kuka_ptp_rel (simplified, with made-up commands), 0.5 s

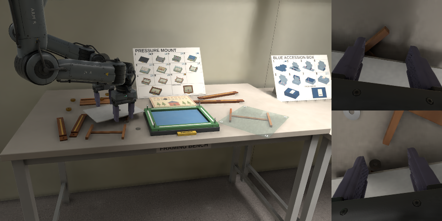R joints -6 3 -36 90 -27 -81 -51, 284 3 42, -4 8 -100, -92 -40 0, 60. L joints -36 5 -7 112 -14 -72 -44, 204 187 40, 3 -8 -100, 92 40 -1, 61. Torso joints 639. Base. Camera 236 -1043 485, 21 91 -37, 98 -21 3

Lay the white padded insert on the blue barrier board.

R: PTP_REL {A1 -0.20, A2 -4.94, A3 9.29, A4 4.08, A5 -3.03, A6 -7.30, A7 -2.88}
L: PTP_REL {A1 6.58, A2 -5.01, A3 2.15, A4 2.59, A5 -4.95, A6 -10.33, A7 -2.86}
L: GRIP(61.1)
